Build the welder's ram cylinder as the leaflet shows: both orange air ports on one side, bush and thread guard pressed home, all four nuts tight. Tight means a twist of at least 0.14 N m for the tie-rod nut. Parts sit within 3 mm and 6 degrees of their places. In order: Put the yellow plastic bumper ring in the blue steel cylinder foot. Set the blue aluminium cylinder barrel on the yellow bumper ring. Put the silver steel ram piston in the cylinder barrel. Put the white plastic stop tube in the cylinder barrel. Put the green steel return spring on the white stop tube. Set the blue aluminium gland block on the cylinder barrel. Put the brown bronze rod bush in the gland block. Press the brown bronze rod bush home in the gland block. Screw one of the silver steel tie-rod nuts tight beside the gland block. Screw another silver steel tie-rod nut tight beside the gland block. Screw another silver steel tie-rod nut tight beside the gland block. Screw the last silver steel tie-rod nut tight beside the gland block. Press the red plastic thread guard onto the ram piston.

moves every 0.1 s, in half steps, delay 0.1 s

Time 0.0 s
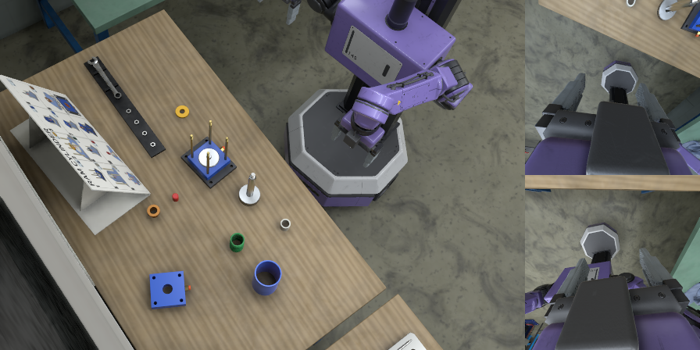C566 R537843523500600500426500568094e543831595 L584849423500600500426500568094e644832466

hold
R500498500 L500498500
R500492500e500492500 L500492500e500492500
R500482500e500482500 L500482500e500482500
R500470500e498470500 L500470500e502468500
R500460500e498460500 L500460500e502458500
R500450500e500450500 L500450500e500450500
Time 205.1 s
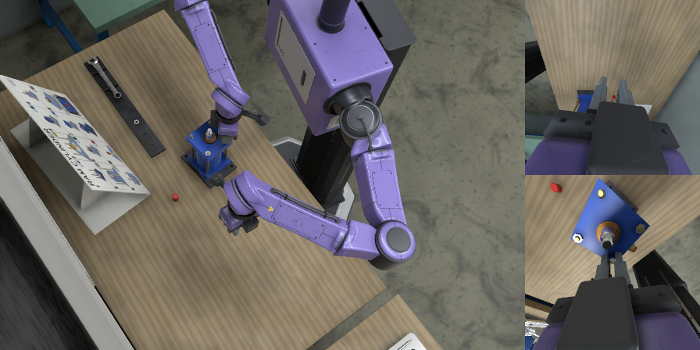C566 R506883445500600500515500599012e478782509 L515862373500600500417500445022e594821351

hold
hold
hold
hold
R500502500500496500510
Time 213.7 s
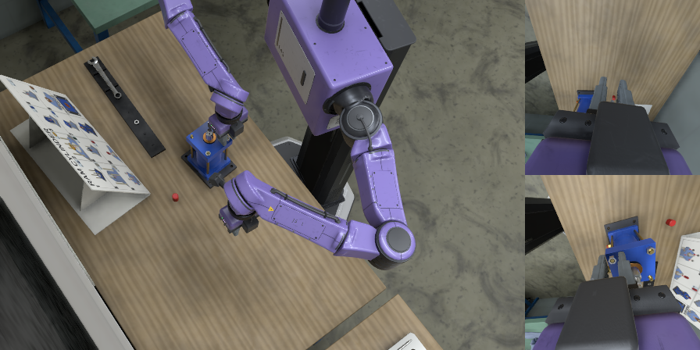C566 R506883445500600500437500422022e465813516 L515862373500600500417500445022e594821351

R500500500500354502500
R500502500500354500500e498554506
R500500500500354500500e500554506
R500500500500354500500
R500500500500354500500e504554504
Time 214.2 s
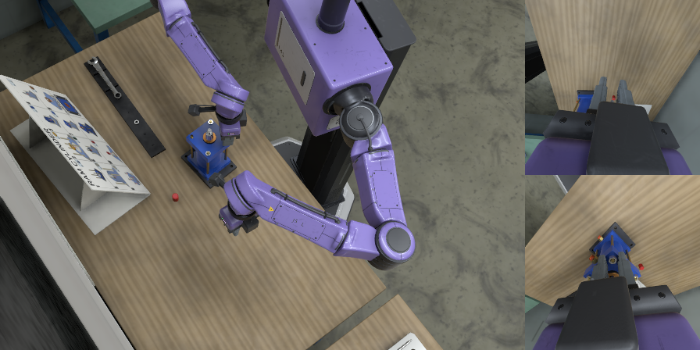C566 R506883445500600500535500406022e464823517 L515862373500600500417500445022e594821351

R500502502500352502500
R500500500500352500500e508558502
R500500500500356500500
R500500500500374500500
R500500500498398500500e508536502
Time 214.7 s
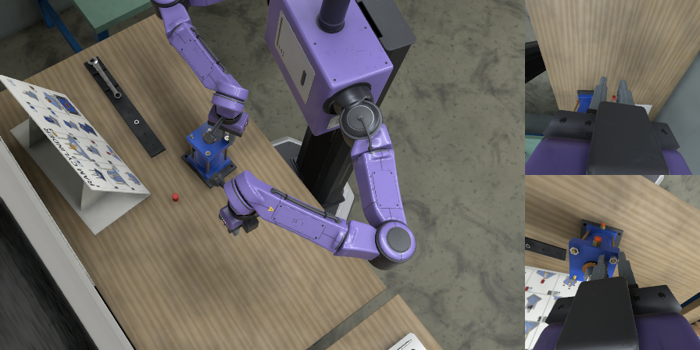C566 R506883445500600500598500482022e466833518 L515862373500600500417500445022e594821351

R502500500498434500500
R502500500500470500478
R502500500500514500500
R500500500500552500500e496482498
R500500500500592500500e494470498
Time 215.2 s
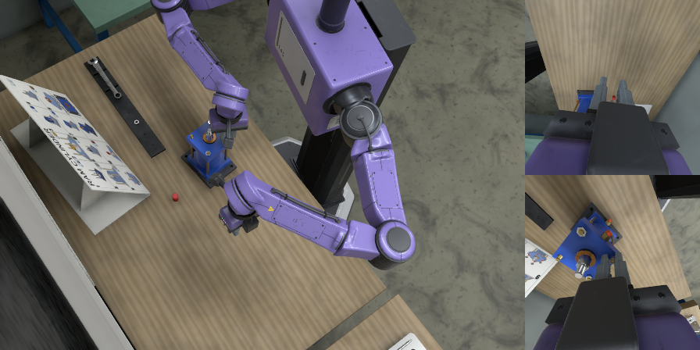C566 R507883445500600500599500513012e466835518 L515862373500600500417500445022e594821351

R500500500500620500500
R500500500500638500500e492452498
R500500500500644500500e494452496
R500500500500646500500
R500500500500646500500e496450496
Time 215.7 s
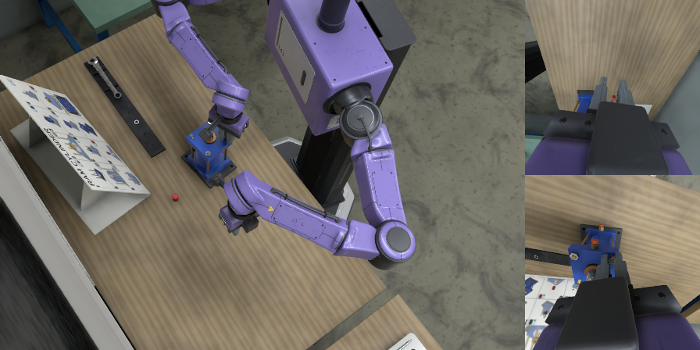C566 R507883445500600500574500433012e465826518 L515862374500600500416500445022e594821351

R500500500500648500500
R500500500500648500500e500452494
R500500500500648500500
R500500500500648498500e504450492
R500500500500648498500e504446496
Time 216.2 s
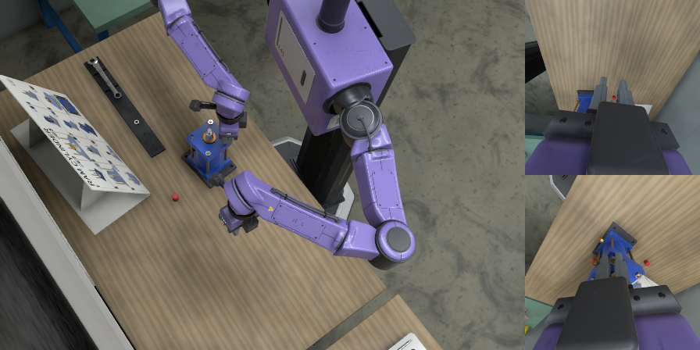C566 R507883445500600500480500402012e465815516 L515862373500600500417500445022e594821351

R500500500500648498500e506450494
R500500500500646500500
R500500500500646500500e513446489
R500500500500648500500
R500500500500648500500e515448491
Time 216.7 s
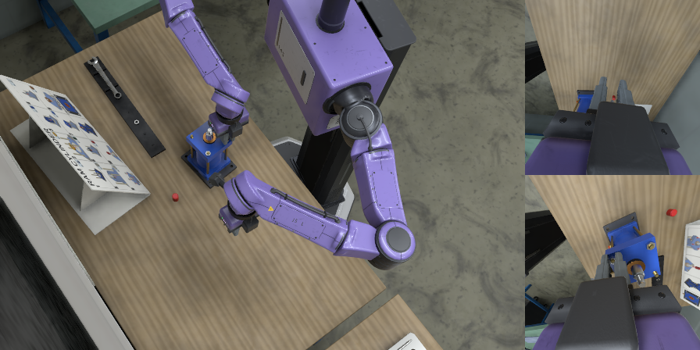C566 R507883445500600500405500468012e467804515 L515862373500600500417500445022e594821351

R500500502500648500500
R500500502500648500500e521446489
R500500502500648498500
R500500500500648498500e527444487
R500500500500646498500
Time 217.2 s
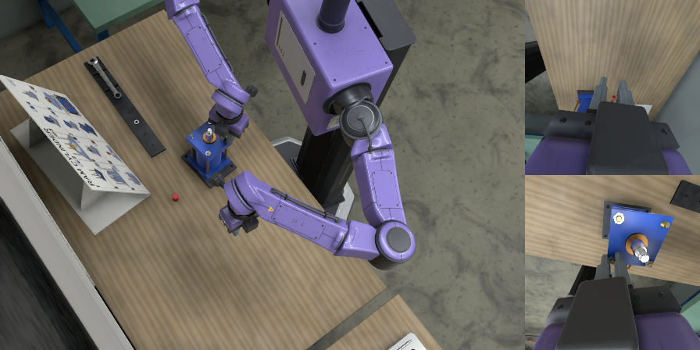C566 R507883445500600500425500566012e471792512 L515862373500600500417500445022e594821351

R500500500500646500500e535444484
R500500500500648500500
R500500500500640500500e541446482
R500500500500602500500
R500500500500556500500
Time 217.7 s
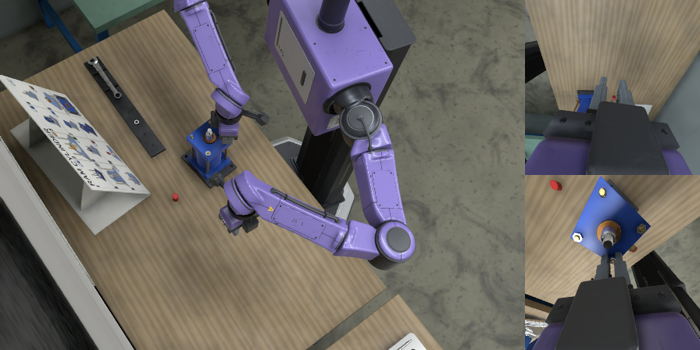C566 R507883445500600500517500599012e479781508 L515862373500600500417500445022e594821351

hold
hold
hold
hold
R500500500500498500510
R500500500500488500500
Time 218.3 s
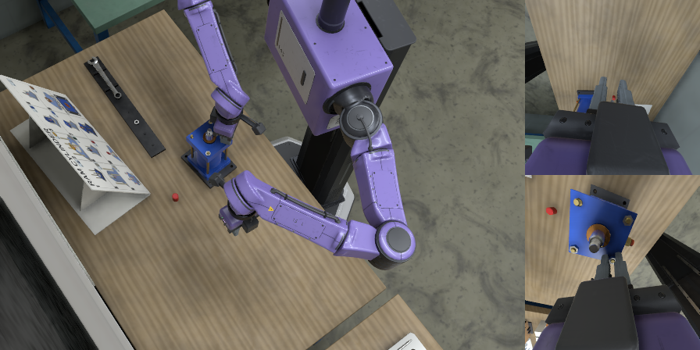C566 R507883445500600500532500595012e480780508 L515862373500600500417500445022e594821351

R500500500500450500500e481522509
R500500502500406500500
R500500502500374500500e459554518
R498500502500358500500e459560518
R498500500500354500500e461564518
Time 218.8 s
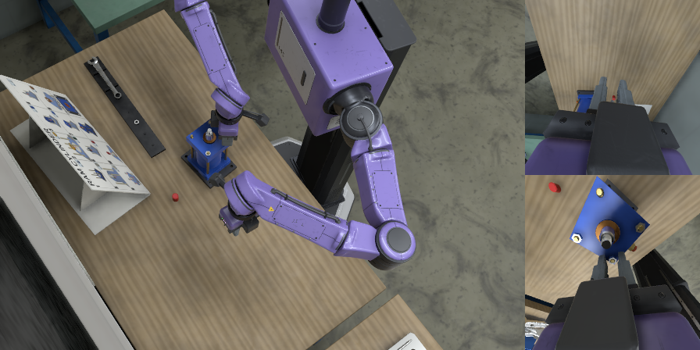C566 R507883445500600500482500598022e474787511 L515862373500600500417500445022e594821351

R500500500500354500500e465562518
R500500500500354502500
R500500500500354502500e475560511
R500502500500354502500
R500502500500354500500e479562511
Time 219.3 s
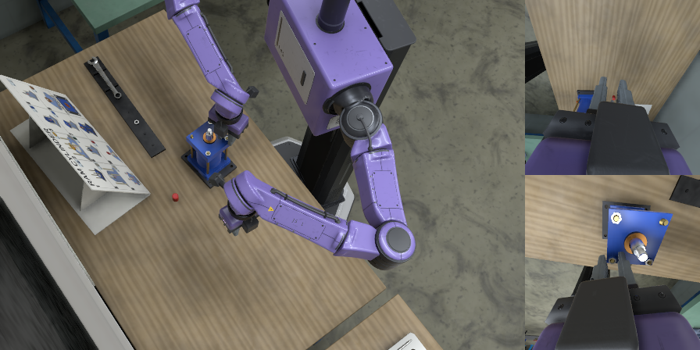C566 R507883445500600500406500535022e468799514 L515862373500600500417500445022e594821351

R500500500500354500500
R500500500500352500500e483560513
R500500500500352500500
R500500500500352500500e489558509
R500500500500354502500e491554510
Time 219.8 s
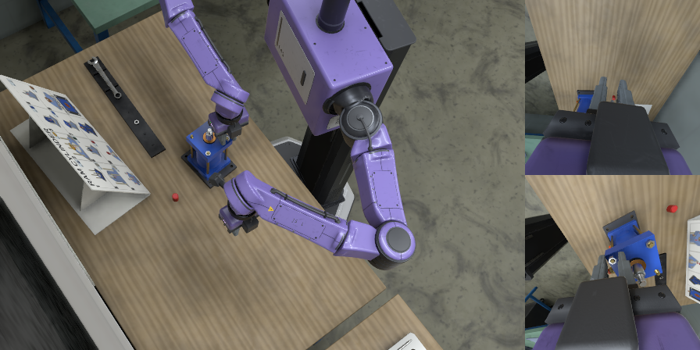C566 R506883445500600500423500437022e465811516 L515862373500600500417500445022e594821351

R500500500500354502500
R500500500500354502500e496554506 Le500504502
R500500500500354500500
R500500500500354500500e500554506
R500502502500352500500e502556506
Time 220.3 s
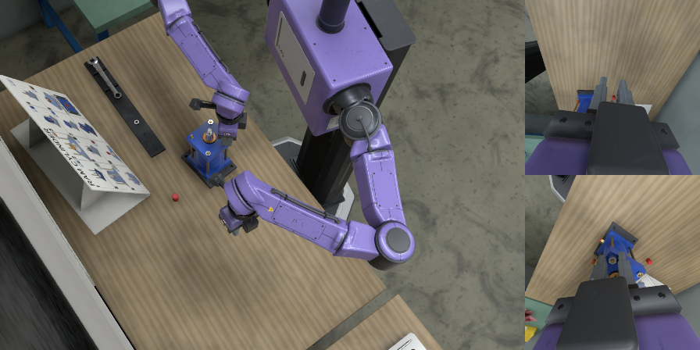C566 R507883444500600500515500401022e465821517 L515862373500600500417500445022e594822351

R500500502500352500500 Le500492498
R500500502500352500500
R500500500500354500500e506552506
R500500500498358500500
R500500500498374500500e510548503
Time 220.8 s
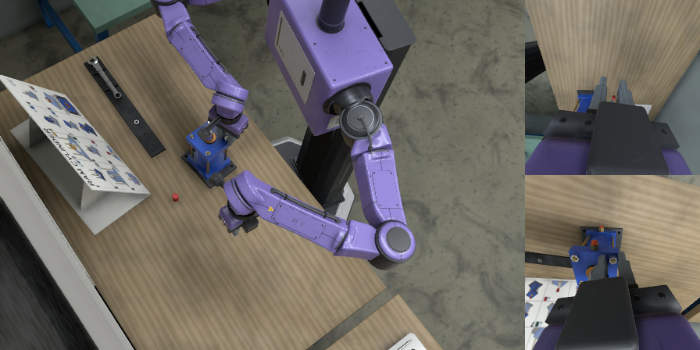C566 R506883445500600500593500463022e465832518 L515862373500600500416500445022e594821351

R500500500500398502500
R500500500500434502500
R500500500500470500478
R502500500500514500500
R500500500500552500500e496486500
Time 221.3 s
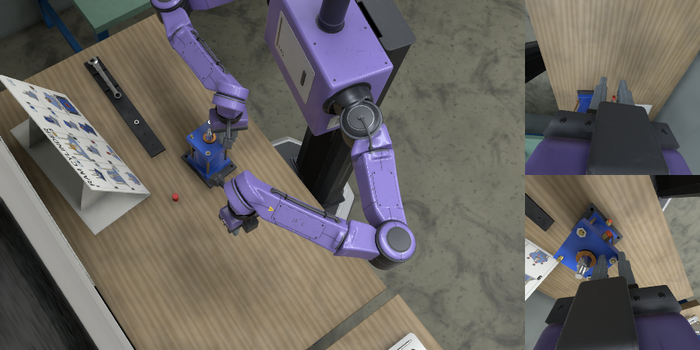C566 R506883445500600500598500518022e466836518 L515862373500600500417500445022e594821351

R500500500500590500500
R500500500500618500500e492464500
R500500500500638500500
R500500500500646500500e494452496
R500500500500648500500
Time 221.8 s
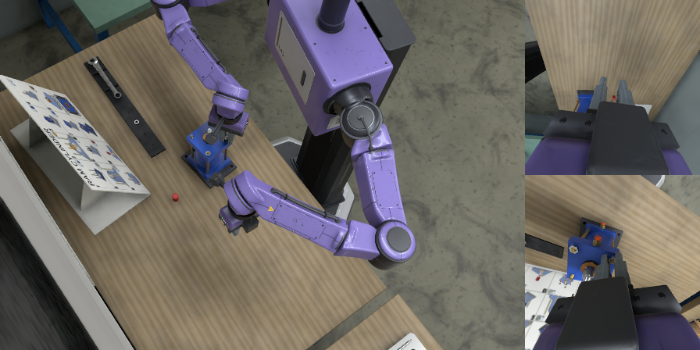C566 R507883445500600500586500450012e465828518 L515862373500600500417500445022e594821351

R500500500500648500500e496450496
R500500500500646500500e498448494
R500500500500646500500e500450494
R500500500500648500500e502450492
R500500500500648500500
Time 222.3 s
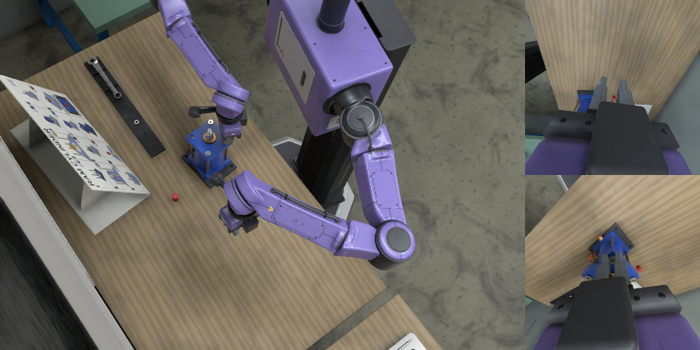C566 R507883445500600500501500400012e465818517 L515862373500600500417500445022e594821351

R500500500500648498500e504448494
R500500500500648498500e506448494
R500500500500648498500e508448494
R500500500500648500500e510446493
R500500500500646500500
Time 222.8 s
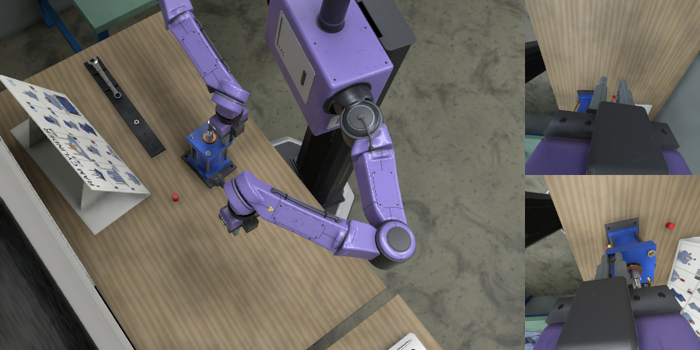C566 R507883445500600500414500450012e466807515 L515862373500600500417500445022e594821351

R500500500500646500500e517446487
R500500500500648500500
R500500500500648500500e521446489
R500500500500648498500
R500500500500648498500e527446487
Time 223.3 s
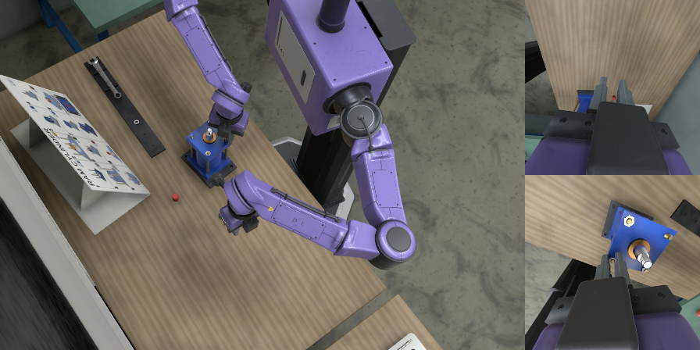C566 R507883445500600500413500549012e470795513 L515862374500600500417500445022e594821351

R500500500500648500500e531442486
R500500500500648500500
R500500500500646500500e539442482
R500500500500640500500
R500500500500600500500
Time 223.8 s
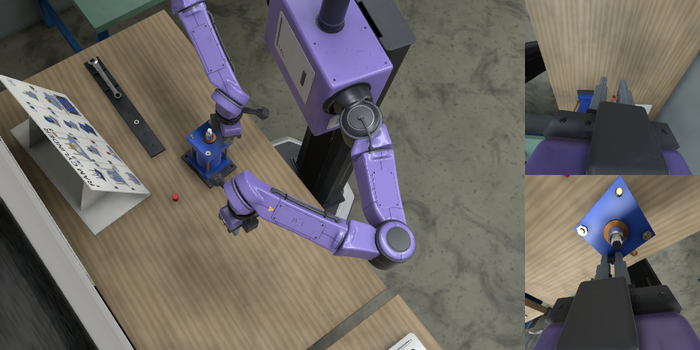C566 R507883445500600500498500600012e477783509 L515862373500600500417500445022e594821351

R500500500500556500500
hold
R500500500500506500500
hold
hold
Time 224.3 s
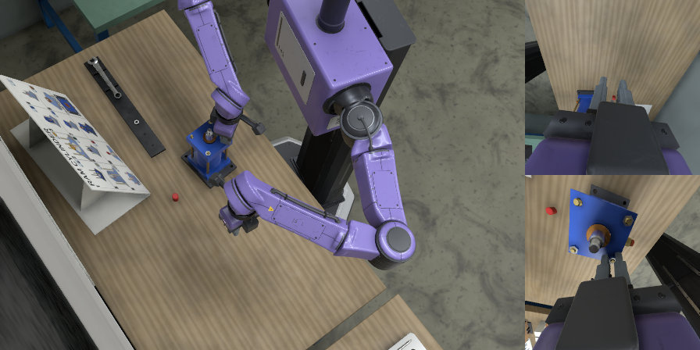C566 R507883445500600500532500595012e480780508 L515862373500600500417500445022e594821351

R500500500500498500510e494506502
R500500500500488500500e490510503
R500500500500450500500
R500500502500406500500e467540514
R500500502500374500500e461554518
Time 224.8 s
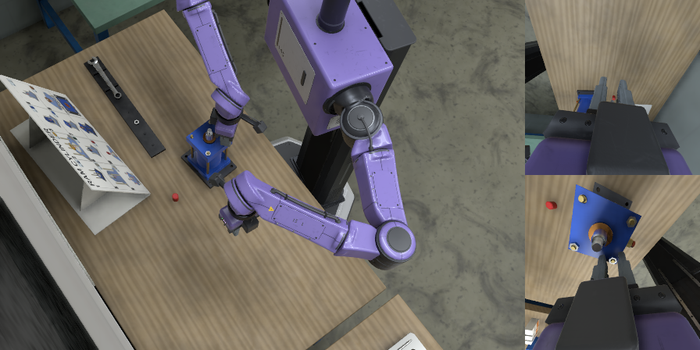C566 R507883444500600500511500599022e477783509 L515862373500600500417500445022e595821351

R498500502500358500500e459562518
R498500500500354500500e463562516
R500500500500354502500e467562514
R500502500500354502500
R500502500500354502500e475560513
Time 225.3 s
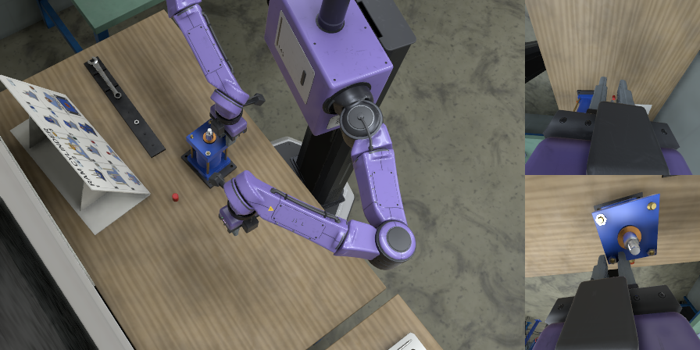C566 R507883445500600500421500562022e470795513 L515862373500600500417500445022e595821351

R500500500500354500500
R500500500500354500500e481558511
R500500500500354500500e483558511
R500500500500352500500
R500500500500352500500e490554507
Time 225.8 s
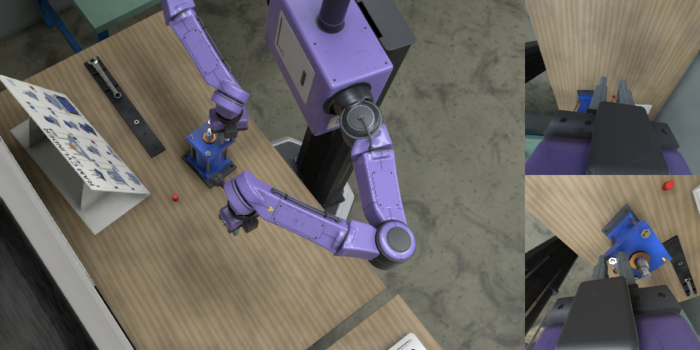C566 R507883445500600500404500474022e467805515 L515862373500600500417500445022e595821351

R500500500500352500500e492558506
R500500500500354502500
R500500500500354502500e494556508
R500500500500354502500
R500502502500354500500e497558510
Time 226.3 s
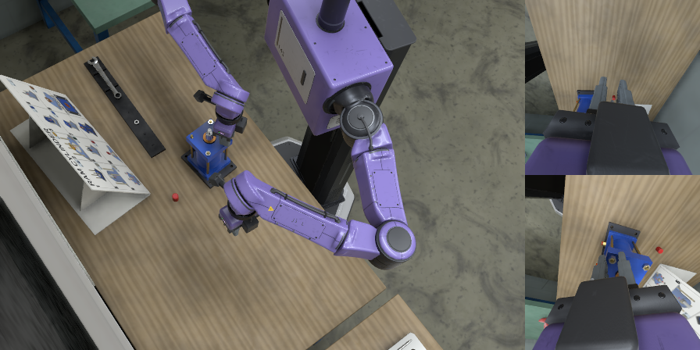C566 R507883445500600500484500401022e465818516 L515862373500600500417500445022e595821351

R500500500500354500500
R500500500500352500500e502554506
R500500500500352500500
R500502502500352500500e506554504
R500500500500354500500
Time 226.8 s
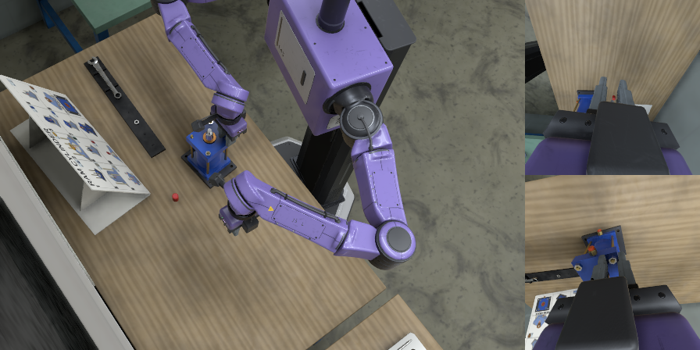C566 R506883445500600500577500436022e465828517 L515862373500600500417500445022e595821351

R500500500498358500500e510554503
R500500500498374500500
R500502500500398500500
R500500500500434502500e506524500
R502500500500470500478
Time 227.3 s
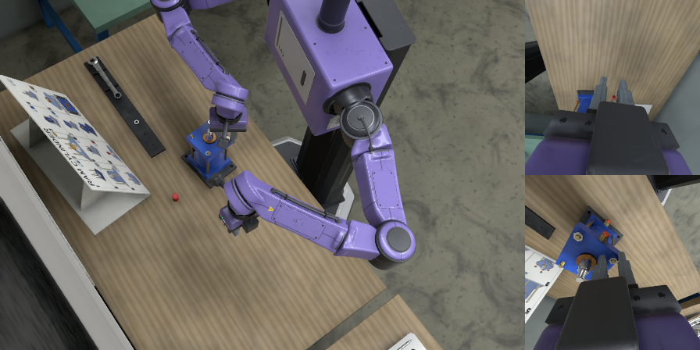C566 R506883445500600500599500514022e466836518 L515862373500600500417500445022e594821351

R502500500500514500500
R500500500500552500500
R500500502500590500500e492468500
R500500502500620500500e492464500
R500500502500638500500
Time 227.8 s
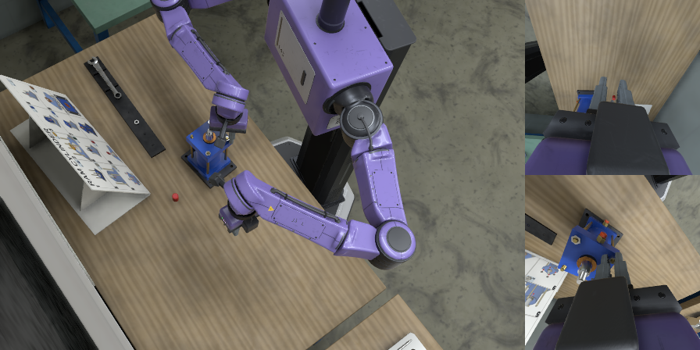C566 R507883444500600500597500478012e466833518 L515862373500600500417500445022e594821351

R500500502500644500500e492450498
R500500502500646500500
R500500502500646500500e496450496
R500500500500648500500
R500500500500648498500e500454492
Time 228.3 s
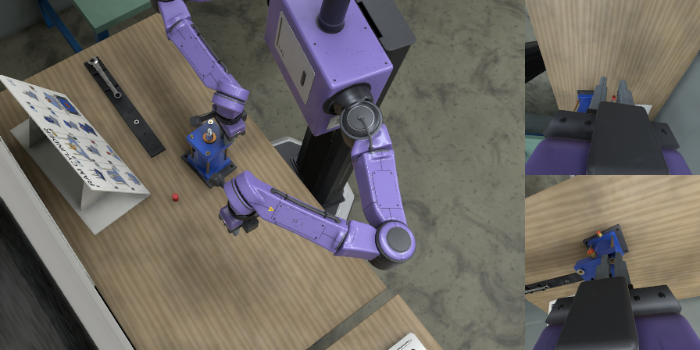C566 R506883445500600499531500405012e464822517 L515862373500600500417500445022e594821351

R500500500500648498500
R500500500500648498500e502450496
R500500500502648500500e504448492
R500500500502648500500
R500500500500648500500e509448490
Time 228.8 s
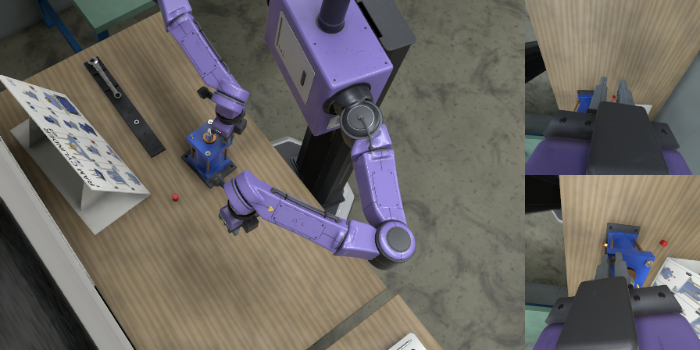C566 R506883445500600500433500425012e465812516 L515862373500600500417500445022e594821351

R500500500500648500500
R500500500500648500500e513448491
R500500500500648498500
R500500500500646498500e517448491
R500500500500646500500e521446487
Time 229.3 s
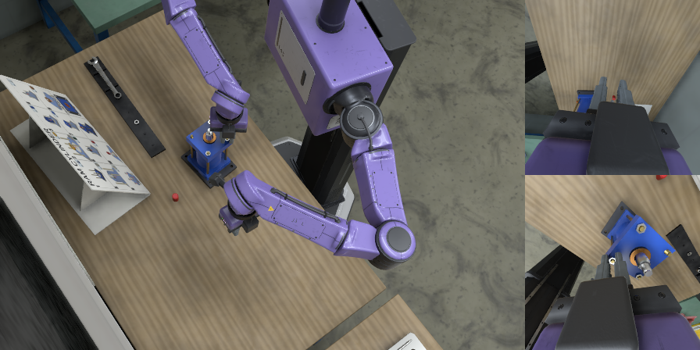C566 R507884445500600500402500520012e468800514 L515862374500600500417500445022e594821351

R500500500500648500500
R500500500500648500500e527442485
R500500500500648500500
R500500500500648500500e533444486
R500500500500648500500
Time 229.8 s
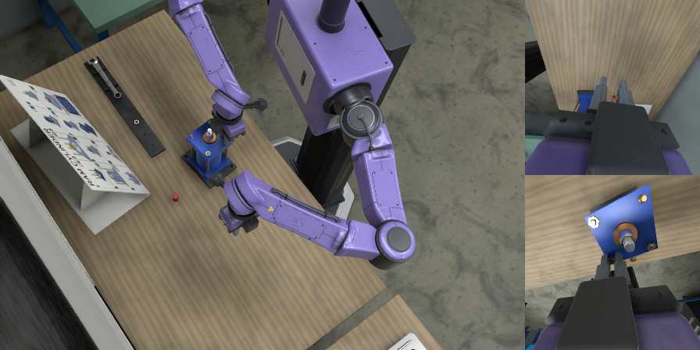C566 R507884445500600500468500595012e474788510 L515862373500600500417500445022e594821351

R500500500500640500500e539446484
R500500500500600500500
R500500500500556500500
hold
hold
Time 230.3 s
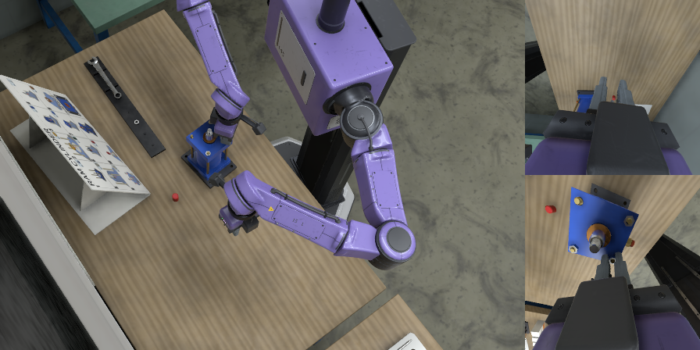C566 R507884445500600500532500595012e479781508 L515862373500600500417500445022e594821351

hold
hold
R500500500500498500510
R500500500500488500500
R500500500500450500500e481522509
R500500500500406500500
